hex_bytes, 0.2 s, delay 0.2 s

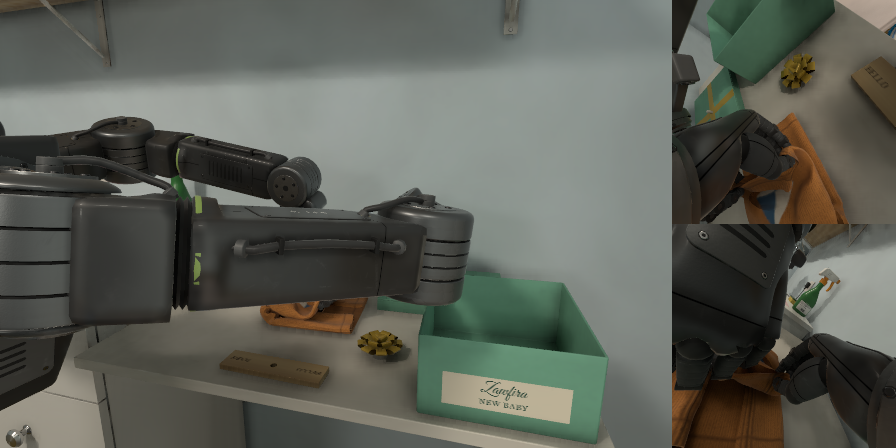R -11 277 746, -31 94 10, -78 -32 54, 2, tips 14 35 102, 18 49 104, 3 51 105, -10 47 103, -23 48 91. L -38 278 648, -35 93 13, -93 -36 6, 1, tips 13 -35 103, 17 -49 104, 3 -48 104, -10 -45 103, -24 -46 92. Base. Camera 326, 0 22 97, 100 2 0

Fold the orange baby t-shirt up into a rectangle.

7FF7DC7FF800800800FFF8008008008008008008008008008008008008008008008137E77FE800800800FFF800800800800800800800800800800800800800800800800800800
